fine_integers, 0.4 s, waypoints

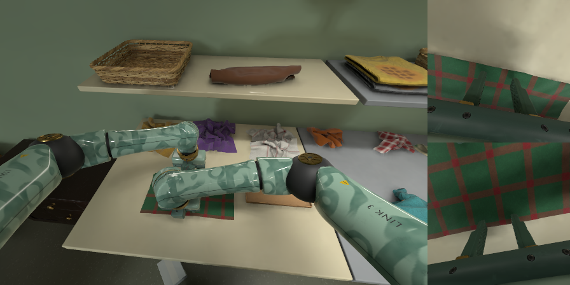R 355 123 855, 17 0 -99, 4 -100 1, 42. L 491 127 854, 1 -1 -100, 3 -100 1, 42. Base. Head 6 46. Camera 136 8 1406, 69 7 -72, 10 -100 0
35535,12266,85530,31249,643,2700,4220,49141,12678,85384,31324,453,89,4222,0,0,0,981,7999

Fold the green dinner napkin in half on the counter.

35539,12161,83503,31255,643,2712,4220,49289,12881,83310,31322,462,126,4222,-2,0,0,985,8005
